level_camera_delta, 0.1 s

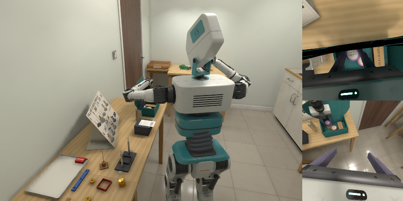R 343 517 1493, -45 82 35, 62 0 79, 128. L -81 754 1483, -20 98 5, 23 0 97, 55. Base. Camera 810, 0 42 91, 100 1 0

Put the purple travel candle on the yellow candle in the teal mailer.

R500500500 L499507501500500500515
